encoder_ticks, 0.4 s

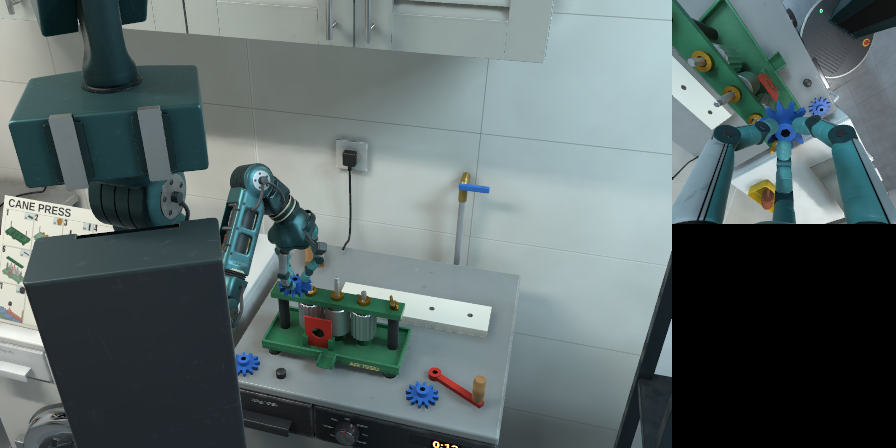R joints 31 15 120 -37 -109 -138, 360 -239 1070, 0 0 -100, 5 100 0, 19, tips 0 -17 152, 18 10 152, -14 8 152. Torso joints 828. Base. Camera -782 -109 1929, 83 -16 -54, -20 -98 -2
2398,2214,3418,1630,804,473,19,0,-17,152,18,10,152,-14,8,152,828,0,0,2048

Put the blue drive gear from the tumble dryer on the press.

2502,2336,3289,1673,847,418,4,0,0,145,-2,-3,140,5,-3,141,827,0,0,2048
